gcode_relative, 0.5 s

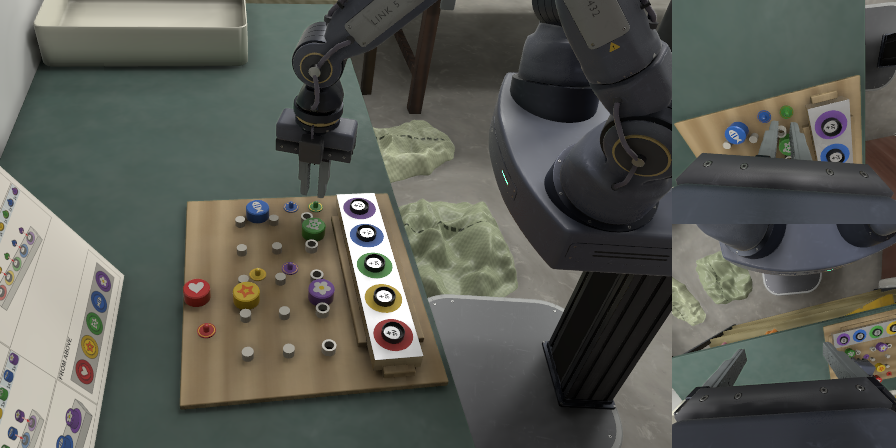R 312 -85 306, 0 0 -100, 0 100 0, 110. L 493 126 60, 0 0 -100, -98 18 0, 16. Base. Camera 491 890 679, -4 -74 -67, -100 -2 7

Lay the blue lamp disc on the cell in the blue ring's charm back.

T1 G91 G1 X-0.4 Y0.1 Z0.1
T2 G91 G1 X28.8 Y-3.6 Z-6.4 A-0.4 B0.1 C-8.1 S15.8
